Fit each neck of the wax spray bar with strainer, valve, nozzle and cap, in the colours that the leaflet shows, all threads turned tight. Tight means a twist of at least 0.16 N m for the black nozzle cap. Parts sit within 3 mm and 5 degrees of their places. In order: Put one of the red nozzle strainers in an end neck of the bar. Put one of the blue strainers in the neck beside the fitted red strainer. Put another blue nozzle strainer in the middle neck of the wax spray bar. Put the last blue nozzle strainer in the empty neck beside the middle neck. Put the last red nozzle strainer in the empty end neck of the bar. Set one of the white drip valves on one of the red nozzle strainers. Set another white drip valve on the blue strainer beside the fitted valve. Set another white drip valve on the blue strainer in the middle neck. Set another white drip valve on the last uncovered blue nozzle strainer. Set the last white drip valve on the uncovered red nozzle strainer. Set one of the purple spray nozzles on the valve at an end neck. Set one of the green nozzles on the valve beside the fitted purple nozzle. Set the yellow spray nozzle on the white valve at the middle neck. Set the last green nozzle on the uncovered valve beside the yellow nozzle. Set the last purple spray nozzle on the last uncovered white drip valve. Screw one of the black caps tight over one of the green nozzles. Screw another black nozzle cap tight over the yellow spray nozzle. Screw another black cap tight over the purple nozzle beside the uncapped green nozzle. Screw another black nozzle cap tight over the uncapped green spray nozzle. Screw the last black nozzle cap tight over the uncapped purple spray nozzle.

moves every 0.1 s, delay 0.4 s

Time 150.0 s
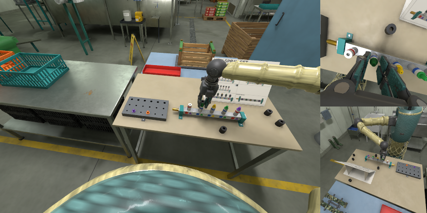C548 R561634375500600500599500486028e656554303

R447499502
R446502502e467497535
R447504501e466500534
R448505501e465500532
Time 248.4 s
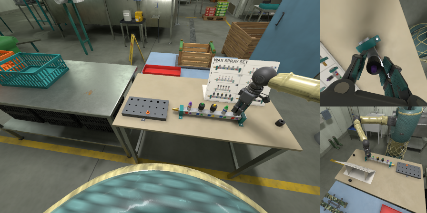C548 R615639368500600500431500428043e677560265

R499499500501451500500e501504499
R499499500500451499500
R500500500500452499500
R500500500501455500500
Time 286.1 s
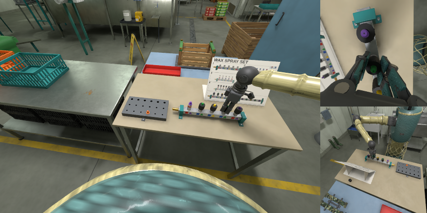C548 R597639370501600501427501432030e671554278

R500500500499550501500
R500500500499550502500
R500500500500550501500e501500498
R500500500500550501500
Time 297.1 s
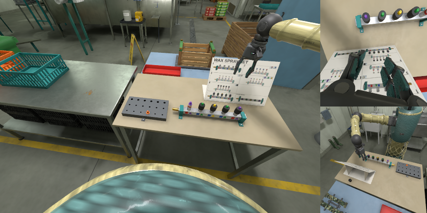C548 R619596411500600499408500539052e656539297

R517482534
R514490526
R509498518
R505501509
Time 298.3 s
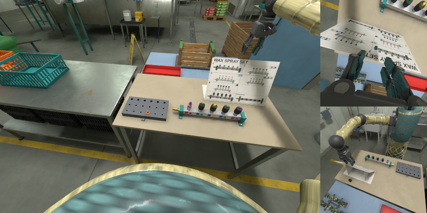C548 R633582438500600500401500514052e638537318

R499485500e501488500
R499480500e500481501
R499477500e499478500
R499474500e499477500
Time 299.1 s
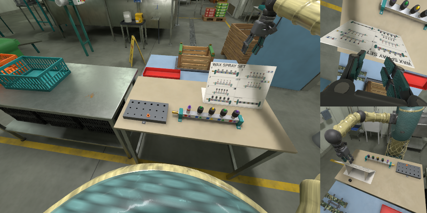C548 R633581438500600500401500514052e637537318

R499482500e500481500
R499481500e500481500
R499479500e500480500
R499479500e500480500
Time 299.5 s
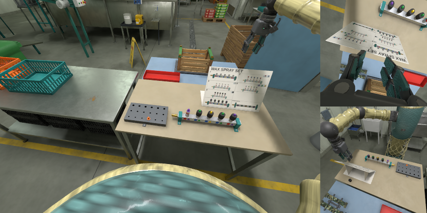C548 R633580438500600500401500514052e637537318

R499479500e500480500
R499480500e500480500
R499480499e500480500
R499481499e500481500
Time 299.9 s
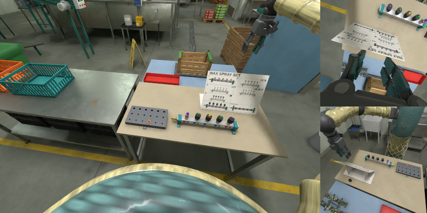C548 R633580438500600500401500514052e637537318

R499482500e500482500
R499481500e500481500
R499481500e501482500
R499485499e502483500
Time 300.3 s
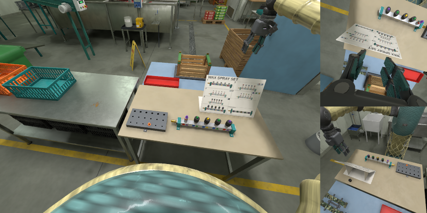C548 R633580438500600500401500514052e637537318

R499492499e502489499
hold
hold
hold
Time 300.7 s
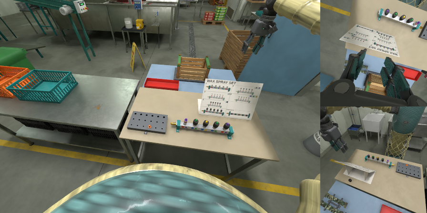C548 R633581438500600500401500514052e638538318

R499498500
hold
B502500501
B510500506
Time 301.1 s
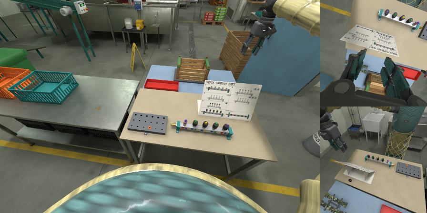C548 R633582438500600500401500514052e638538318

B521500515
B533501523
R498504506 B542501530
R497502505 B547502532
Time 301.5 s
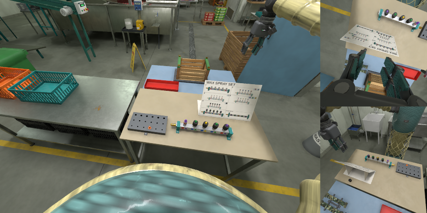C548 R633581439500600500401500514052e638538319

B549502533
B547502530
B541501526
B533501521
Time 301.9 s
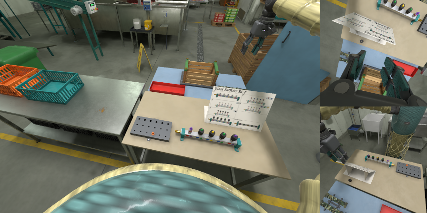C548 R633582438500600500401500514052e637538318

B522501514
R499497496 B509500506
hold
hold
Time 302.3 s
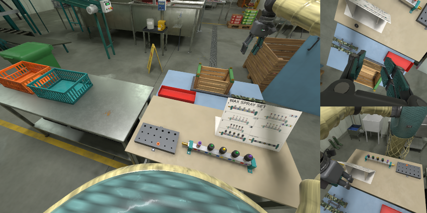C548 R633582438500600499401500514052e637538317

hold
hold
hold
hold
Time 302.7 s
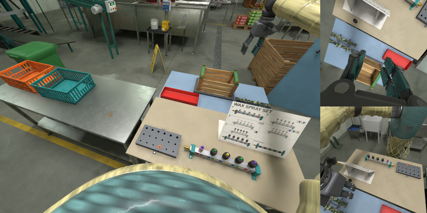C548 R633581439500600500401500514052e638538319

hold
hold
hold
hold
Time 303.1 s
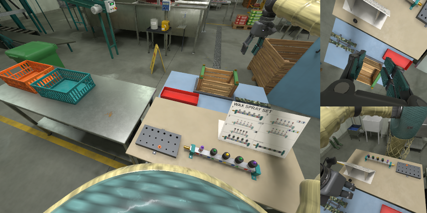C548 R633582438500600500401500514052e637538318

Re497491499
Re494483498
Re492480498
Re491480499
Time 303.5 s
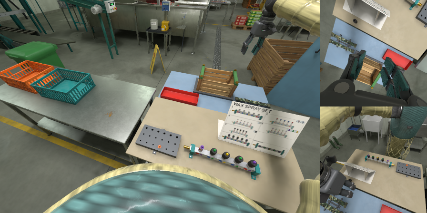C548 R633582438500600500401500514052e638538318

R499499500e490480499
Re489480499
Re488481500
R499499500e487482501
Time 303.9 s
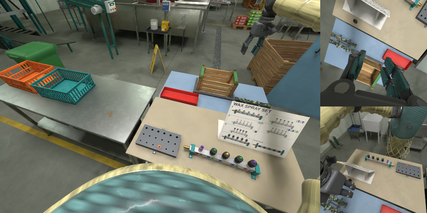C548 R633582438500600500401500514052e635530317

Re486482501
Re485483501
Re484483502
Re483484502
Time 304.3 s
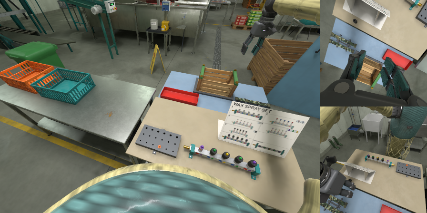C548 R633582439500600500401500514052e629522317

Re482485503
Re482486504
Re482487504
hold
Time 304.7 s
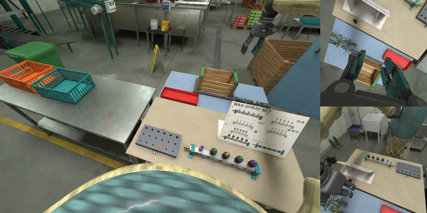C548 R633582439500600500401500514052e622514318

hold
hold
R506512494499494500500e513507496
R511525489499487501500e528516491
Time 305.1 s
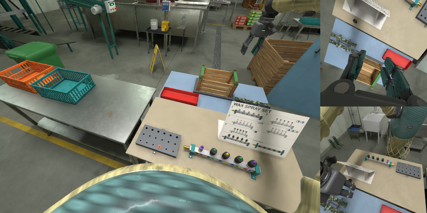C548 R633582438500600500401500514052e616509319

R518535484499485501500e535520487
R523541481499485501500
R523545480499485501500
R521544480499485501500
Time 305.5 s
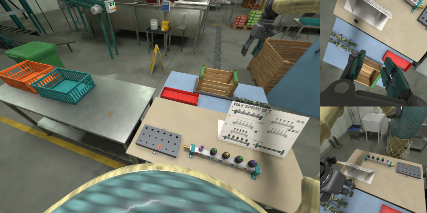C548 R636587436500600499400500504052e622513318

R520544479498485501500
R522544479498486501500
R523544480499486501500e519518491
R523544480499485501500e518518491
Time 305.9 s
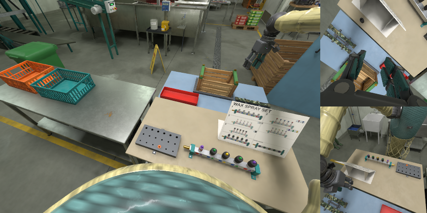C548 R645606428499600497402498481052e634521312

R521543480499485501500e518521492
R521544480499485502500e517523492
R522544480499486502500
R522544480499486501500
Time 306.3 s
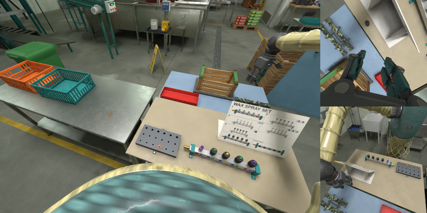C548 R656626419498600494409496459052e643529308

R522545480499485501500
R521544480499485502500
R521543480500485502500
R522544480500486502500
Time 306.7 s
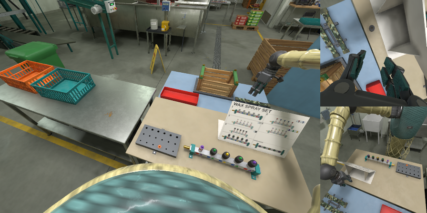C548 R666646410497600491420492440052e651540305

R522545480499486502500
R521545481499485501500e506527499
R520543482500485501500e505525498
R518539483500485502500e504526500
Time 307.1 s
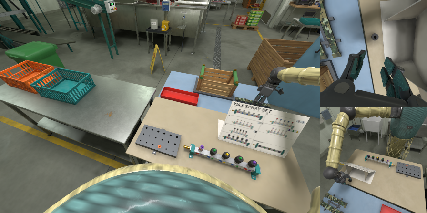C548 R676666401496599489437489424052e656553303

R513531487499486502500e502524500
R508521492500487502500e502519501
R503510496500492501500
R500501499500497500500
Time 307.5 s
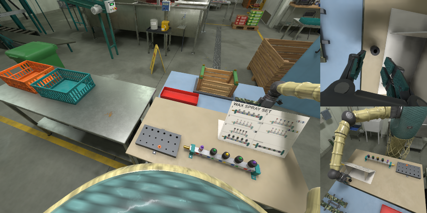C548 R685686393495599486457485411052e659565302

hold
hold
hold
hold
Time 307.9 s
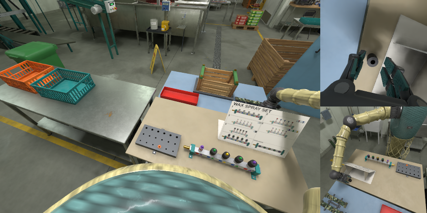C548 R688692391495599485469484406052e659570302

R496507501
R494515502
R495518501
R497518498
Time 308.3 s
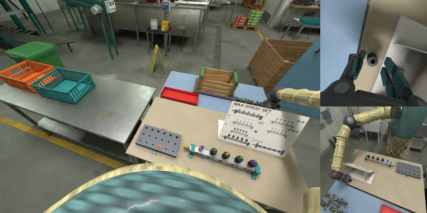C548 R688692391495599485469484406052e659570302

R499515497
R499512497
R499506499
hold
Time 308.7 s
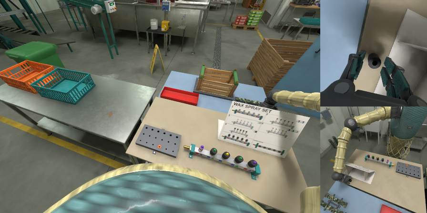C548 R686700391495599485469484406052e658575304

hold
R499499499500500500468
hold
hold
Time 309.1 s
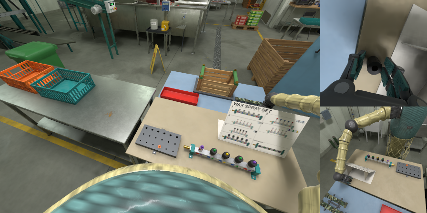C548 R686703391495599485469484406052e657577305

hold
hold
hold
R499496500
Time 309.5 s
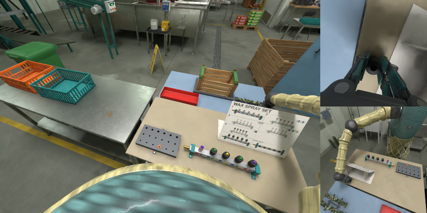C548 R686703391495599485469484406031e657577305

R499490501
R500475504501496500500
R501460506502492501500
R500451507501490501500e504473493
R498448507501490501500e503471493
R496447508501490501500e503471491
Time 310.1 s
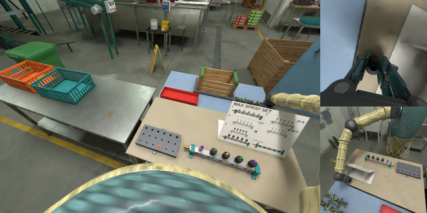C548 R686700391495599485470484406030e658574303

R494448506501490501500e503472490
R492448504501490501500
R489448502501490501500
R484449501501490502500
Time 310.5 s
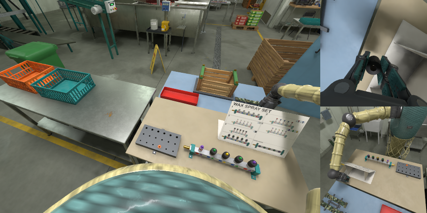C548 R686679394496599487484486402030e660561299

R480451498501490501500
R475454494501490501500
R470457491501490501500
R464463487501490501500
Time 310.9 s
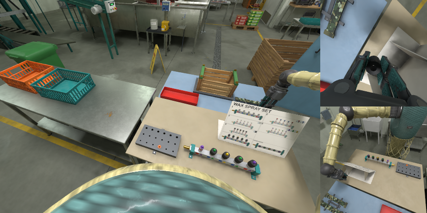C548 R682656396496599489500489401030e662549293

R460469484500490501500
R456477481500490502500e504483479
R454485478501490502500
R453492476501490501500
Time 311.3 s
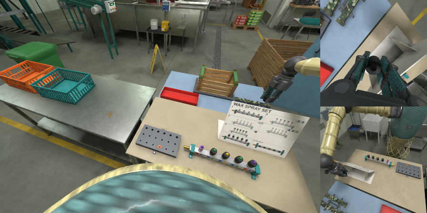C548 R671636393497600490515491402030e665539282

R452497475500490501500
R452502475500490501500
R453506475501490501500
R454509474501490501500
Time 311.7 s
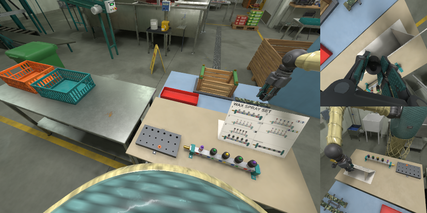C548 R652627384497600492531493405030e667533273

R454512473501490502500
R455515474501490502500
R455516474500490501500
R456517474500490501500
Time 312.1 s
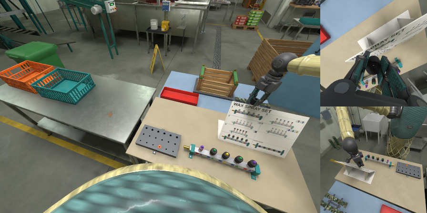C548 R632628373499600493545495411030e669532267

R457519474501490501500
R458521474501490501500
R459522474501490500500
R459522475501491500500
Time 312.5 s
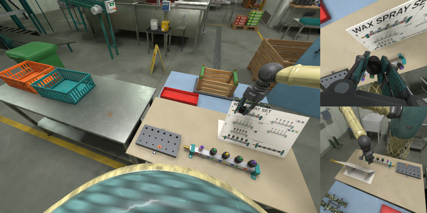C548 R613635361498600494559496419030e669532267

R459523475501490501500
R461524475501490501500
R462525476501490500500
R462527476501490500500
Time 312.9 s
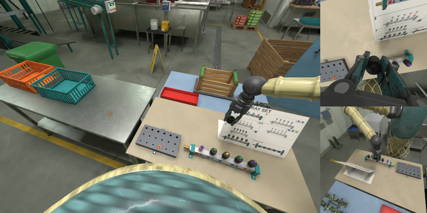C548 R594644349499600496570497429030e667531273

R462528476501490501500
R465528478501490501500
R471528480501490500500
R483524488501490500500
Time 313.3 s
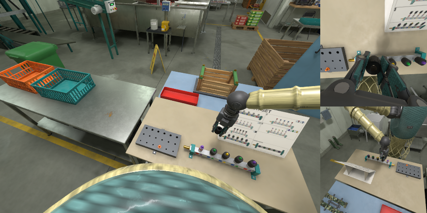C548 R577656338500600497581499441030e661532286

R494518497501490500500
R500512500501490500500e500508505
R501508500501491500500
R500504500501495500500
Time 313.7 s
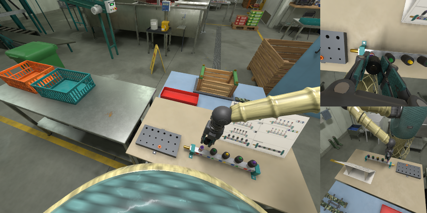C548 R563668329500600499589499454030e653536300

hold
hold
hold
hold
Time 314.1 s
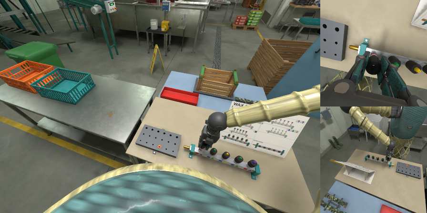C548 R563673329500600500595500467030e652538302

hold
hold
R499502500
R499504500
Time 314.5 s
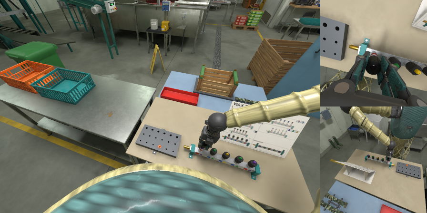C548 R563673328500600500595500467030e652538302

R499505500
R500505500
R500505500
R500505500
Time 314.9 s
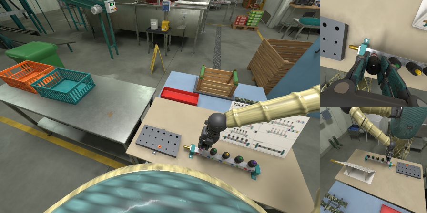C548 R563674328500600500595500467030e652539303

R500505500
R499505500
R499505500
R499505500
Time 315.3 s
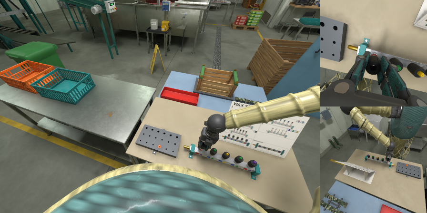C548 R563677328500600500595500467030e652540304

R500504500
R500504500
R499505500
R499505500
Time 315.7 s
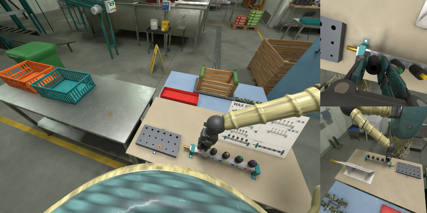C548 R563679328500600500595500467030e651542306

R500505500
R500505500
R500500500
hold
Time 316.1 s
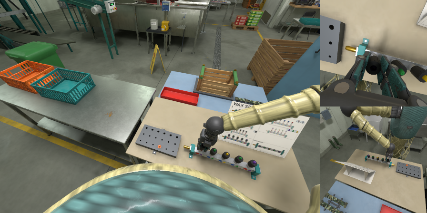C548 R563681329500600500595500467030e651543307

hold
hold
hold
hold
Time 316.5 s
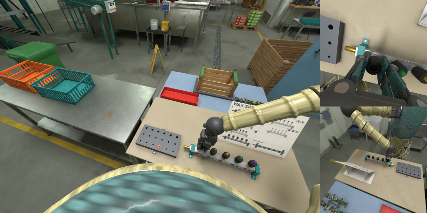C548 R563682329500600500595500467030e651543307

R499500500
hold
R499501500
hold
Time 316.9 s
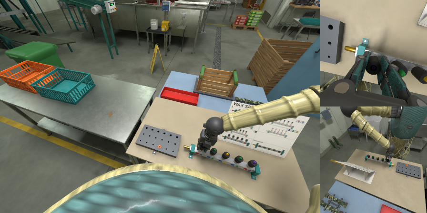C548 R563682329500600500595500467030e651543307

hold
hold
R500502500
hold
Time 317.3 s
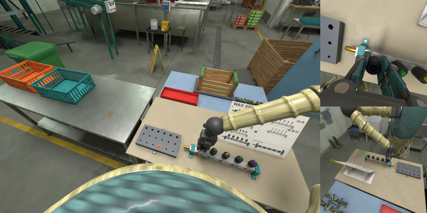C548 R563682329500600500595500467030e651543307

R500501500
R499501500
hold
hold
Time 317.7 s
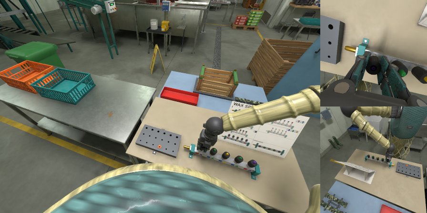C548 R563682329500600500595500467030e651543307

R499502501
R500501502
hold
R501502500
R502501500
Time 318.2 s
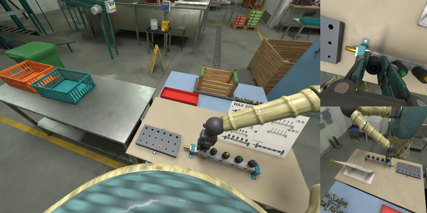C548 R563682329500600500595500468030e650543307

R502501499
R501502498
R500502498
R499501498
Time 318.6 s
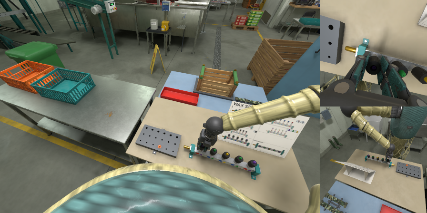C548 R563682329500600500595500467030e651543307

R498501498
R498502498
R497501499
hold
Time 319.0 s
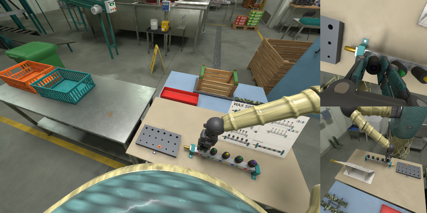C548 R563682328500600500595500467030e651543307

R499501500
hold
R500501500
R500501500
